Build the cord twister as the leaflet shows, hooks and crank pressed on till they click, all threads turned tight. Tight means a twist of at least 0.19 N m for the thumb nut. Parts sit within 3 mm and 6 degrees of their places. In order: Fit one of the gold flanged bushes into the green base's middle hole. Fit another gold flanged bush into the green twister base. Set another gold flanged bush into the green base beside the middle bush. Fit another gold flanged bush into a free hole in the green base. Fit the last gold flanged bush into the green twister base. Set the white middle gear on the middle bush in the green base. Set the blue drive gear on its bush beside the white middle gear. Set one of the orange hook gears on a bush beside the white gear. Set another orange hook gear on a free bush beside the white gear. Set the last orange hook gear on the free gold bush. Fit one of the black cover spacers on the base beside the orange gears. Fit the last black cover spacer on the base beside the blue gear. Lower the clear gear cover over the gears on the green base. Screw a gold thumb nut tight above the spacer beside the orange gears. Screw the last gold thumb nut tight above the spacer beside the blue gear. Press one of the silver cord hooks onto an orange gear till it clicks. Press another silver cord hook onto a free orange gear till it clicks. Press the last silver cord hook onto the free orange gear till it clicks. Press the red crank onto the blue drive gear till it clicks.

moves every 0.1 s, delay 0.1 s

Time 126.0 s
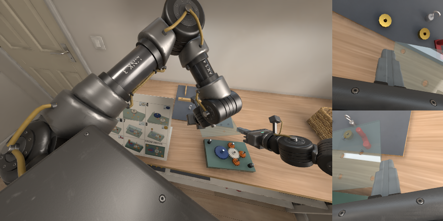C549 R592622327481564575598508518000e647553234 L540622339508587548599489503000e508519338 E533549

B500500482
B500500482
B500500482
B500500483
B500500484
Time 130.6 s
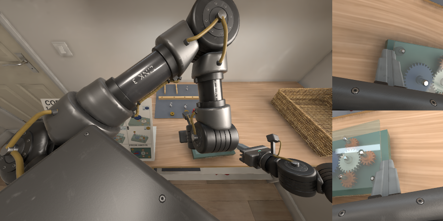C549 R582626310480564574598508520000e649559226 L530626320507587548599489505000e522518323 E533549

R493501500 L505502498
R493504500 L505505499
R494506500 L505507499
R494506501 L505506499
R494506500 L505504498
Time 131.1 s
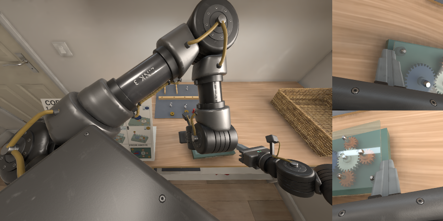C549 R582627310480563575598508520000e649561225 L530628320507587548599489505000e522520324 E533549

hold
hold
hold
R497500500 L502500499
R500500500 L498500499
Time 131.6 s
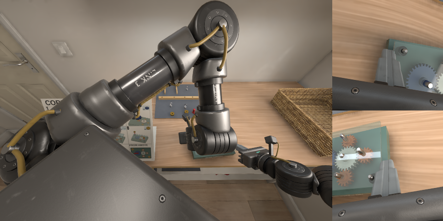C549 R582629309480563575598508520000e649562225 L530629320508587549599489505000e523521323 E533549

R504500500 L495500500
R507499499 L493499501
R506496499 L494496501
R503490500 L497491500
R500481500e501481502 L498481500
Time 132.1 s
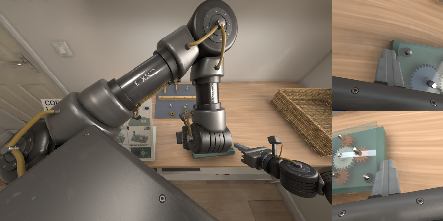C549 R584628309478563574597509522000e650562222 L528628320509587548599487504000e522521324 E533549

R500474500e501473503 L499474500
R499474500 L500474500
R499481500 L500481500
R500489500 L500489500
hold
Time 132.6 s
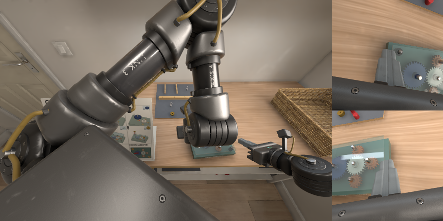C549 R585617309478563574597509522000e651551223 L528617320509587548599487504000e517510324 E533549

hold
L500501500500499500500
hold
hold
R503500498498500499500 L496500508498497498500
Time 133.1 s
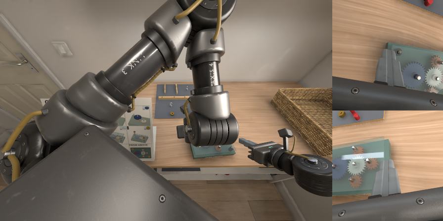C549 R585616309478563574597509522000e650550223 L528617320509587548599487504000e517509324 E533549

R507499494495500498500 L491501517496492496500
R513498489490500497500 L483502533494485493500
R518498484485500496500 L477503546492478491500e441501554
R523497480482500495500 L472503556490473489500e421504560
R525497477481500494500 L471503558489471489500e410508555
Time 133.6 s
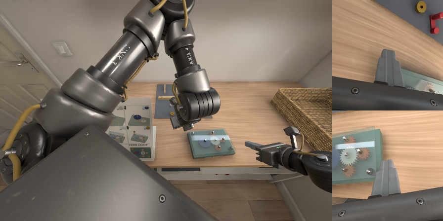C549 R591616304481575564598508521000e650542223 L520618335507591542593479530000e501510339 E533549

R526497476481500494500 L470503558489471490500e405520549
R527496476481501494500 L469503556489470491500e410525536
R527495476480500494500 L463503549489468492500
R527496476480500494500 L457504537488467493538
R526495476480500494500 L450505519487468495500
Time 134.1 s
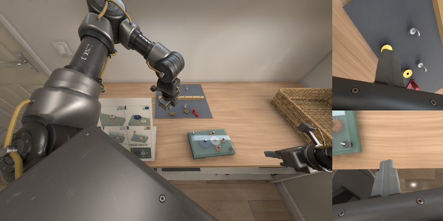C549 R604614292489593536598504519000e647526222 L503620362504597526559477577000e456518360 E533549

R526495476481500494500e489477510 L446505504486469496500
R525495477481500494500e489480513 L445505493487471498500
R523495478483500494500e492488512 L447506488487473500500
R517496484487500496500e496497509 L460506489490480501500
R512498489491500497500e498501507 L474505492494487501500
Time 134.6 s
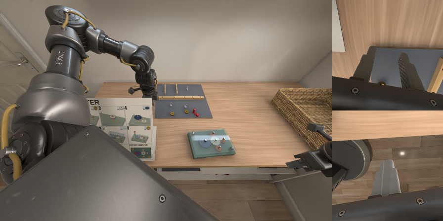C549 R617611280499600506598500518000e643517226 L477623362501600504512496599038e424526360 E533549

R507499494 L489502496497494501500
hold
L500500500
hold
hold
B500500495
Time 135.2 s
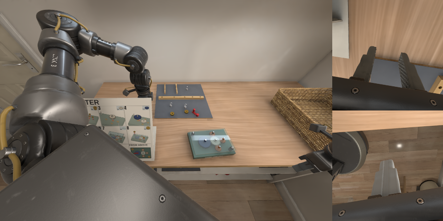C549 R619611278500600500598499517000e642517227 L472624361500600500504500600038e417528358 E533549

B500500482
B500500463
L502499499 B500500447
R502501498 L503499499 B500500438
B500500437
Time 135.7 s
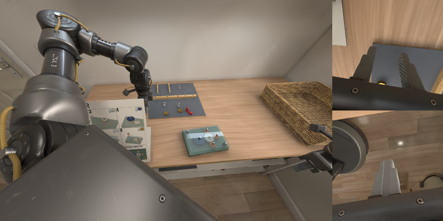C549 R619611278501600500598499517000e643517227 L472624361500600500504500600038e418528358 E533549

B500500443
B500500456
B500500474
hold
R499499502 L498500500
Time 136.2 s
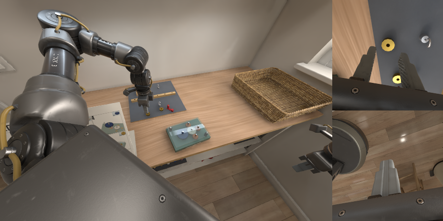C549 R619611278500600501598500518000e642517227 L472623361500600500504500600038e418527358 E533549

hold
L499500500
hold
hold
L500506500500499500500
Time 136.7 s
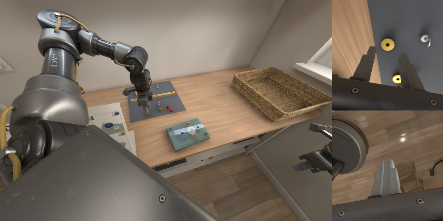C549 R619611279500600500598499518000e642517227 L472624361500600500504500600038e418527358 E533549

L499513499e500512503
L499520499500498500500e500520505
L499522499e501520505
L499520500e501517504
L500516500e501514503
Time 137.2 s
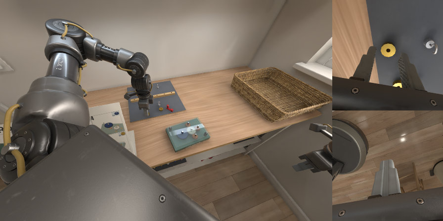C549 R619611279501600501598499518000e642517227 L472631360500600500502500600038e418534360 E533549

L500509500e500508501
Le500504500
hold
L500499499500500500475
hold
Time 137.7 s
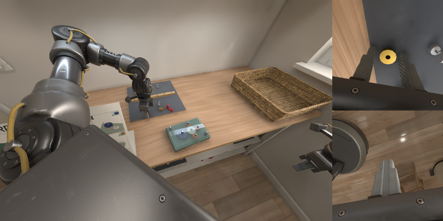C549 R619610279500600501598499518000e642517227 L472634360500600500501500600038e418537360 E533549

L500500500
hold
hold
hold
L500491500
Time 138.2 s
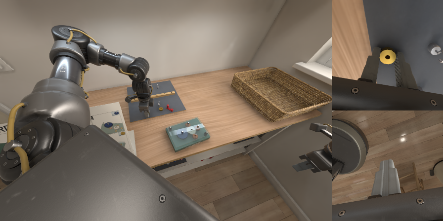C549 R619610279500600501598499518000e642517227 L472634360500600500501500600024e418537360 E533549

L501481500
L506465498500499500500
L514456493
L533466484500499500500
L550485476500498500500e553481510
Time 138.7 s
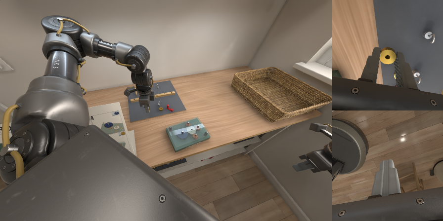C549 R619610279501600500598499518000e642517227 L476620359501600500500500600024e418531359 E533549

L560498472500498501500e568486512
L563500472500498500500e572490507
L563500471500498499500e570494502
L561500470499497499500e568496497
L560500471e568497491
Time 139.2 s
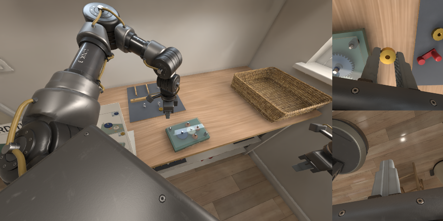C549 R619611279501600500598499518000e642517227 L509619343500600500496500600024e457524362 E533549

L561500471500498500500
L561500472500498500500
L561499471500497499500
L559500472
L554500475500498499500e551501474
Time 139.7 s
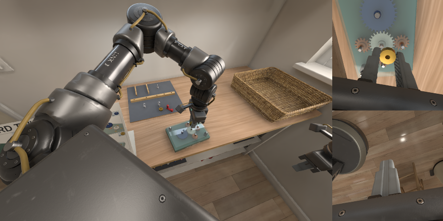C549 R619611279501600500598499518000e642517227 L540619329500600500492500600024e490525353 E533549

L539503482e537502479
L524504489e523505487
L511504495
hold
hold
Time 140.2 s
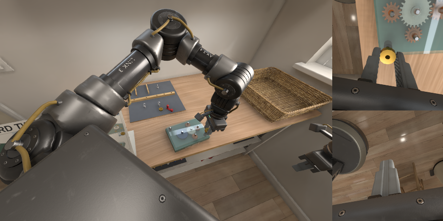C549 R619611279500600500598499518000e642517227 L552621323500600500491500600024e501526347 E533549

hold
hold
L500503499
L500506499501499500500
L500509500
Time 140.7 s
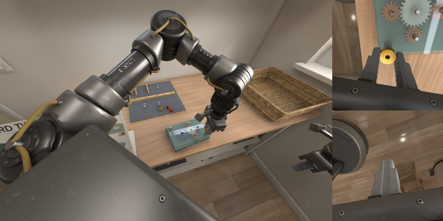C549 R619611279500600501598499518000e642517227 L552621323500600500491500600024e501527347 E533549

L500508500
L500505500
hold
hold
L500501500500520500500
L500501500500540500500
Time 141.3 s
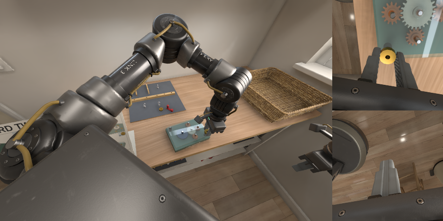C549 R619611279500600501598499518000e642517227 L552624323500600500492500600024e502528347 E533549

L500501500500553500500e502490495
L500501500500557500500
L500501500500559500500e503487493
L500501500500559501500
L500501500500559500500
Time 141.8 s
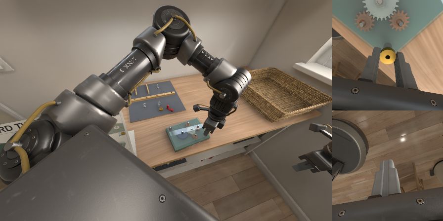C549 R619611279500600501598499518000e642517227 L552624323500600500569500572024e503524345 E533549

L500501500500559500500e503489493
L500501500500560500500
L500501500500559500500
L501501500500558500500e504489491
L501501500500559500500
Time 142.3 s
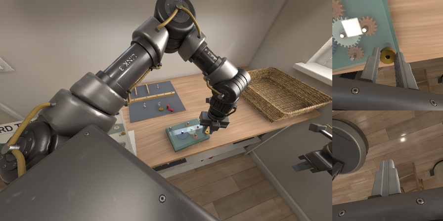C549 R619611279500600501598499518000e642517227 L552624323500600500597500476024e504519342 E533549

L501501500500559500500
L501501500500559500500
L501501500500559500500e502496496
L501501500500558500500e502500498
L501501500500559500500e500503502
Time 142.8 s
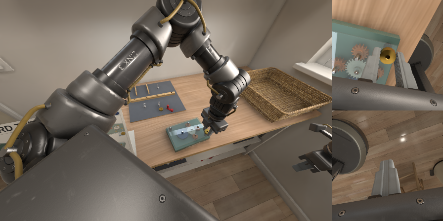C549 R619611279501600501598499518000e642517227 L552624323500600500519500402024e506514338 E533549

L501501500500560500500
L501501500500559500500e501503501
L501501499500558500500
L501501499500559500500e500502501
L501501499500560500500
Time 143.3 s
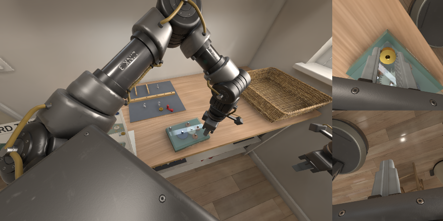C549 R619611279500600500598499518000e642517227 L552624323500600500425500434024e506514338 E533549

L501501499499559500500e501500499
L501502499499559500500e500502501
L501502499500559500500
L500502499500555500500
L500502499500536500500
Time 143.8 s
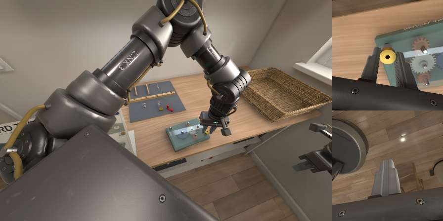C549 R619611279501600501598499518000e642517227 L552624323500600500402500521024e507513337 E533549

L500501499500515500500
hold
hold
hold
L500500500500500500500
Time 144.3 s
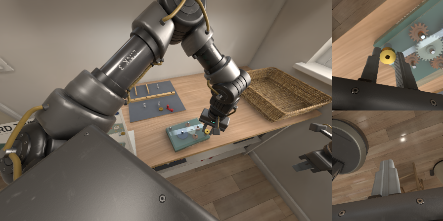C549 R619611279500600500598499518000e642517227 L552624323500600501414500552024e507512336 E533549

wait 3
L500500500500500500510
L500500500500500500509
hold
hold
L500500500500492500500
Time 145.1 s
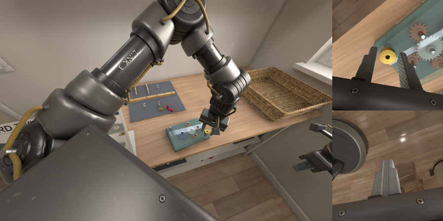C549 R619611279500600501598499518000e642517227 L552624323500600500415500552033e507512336 E533549

L500501499500474500500
L500501499499457500500
L500501500500446500500
L500500500500442500500
L500500500500440500500
